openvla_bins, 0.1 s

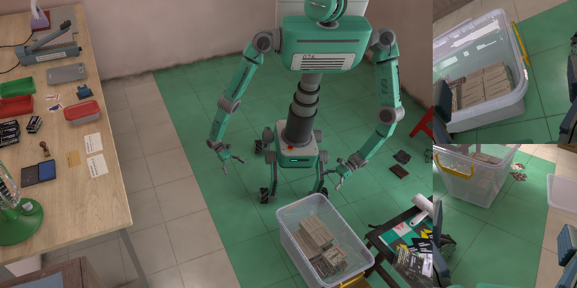R 115 146 2009, 60 74 -31, -79 46 -41, 116. L 638 217 1942, -82 58 4, -34 -53 78, 116. Base. Camera 1960, 0 -68 -74

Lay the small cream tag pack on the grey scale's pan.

128 128 128 128 128 128 255 128 128 128 128 128 128 255 127 127 115
